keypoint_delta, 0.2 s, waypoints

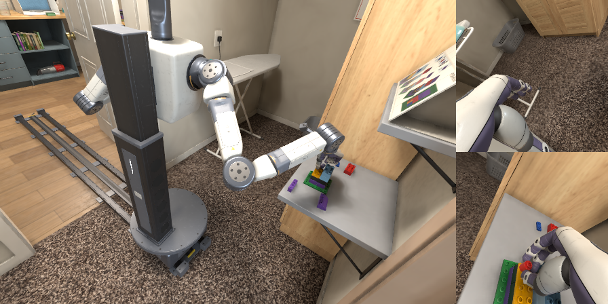R 434 539 667, 1 100 4, 77 -3 64, 7, tips 16 35 124, 25 62 126, 6 52 123, -10 43 56, -22 42 51. L -330 620 1232, 0 100 0, -95 0 -31, 96, tips 15 12 123, 21 -106 124, 4 -106 125, -13 -107 122, -28 -104 102. Camera 610, 6 60 79, 100 -10 0

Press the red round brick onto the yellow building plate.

R500491500489500491511500509t500492500i499506499m500513501r500499502l500500502 L500500500
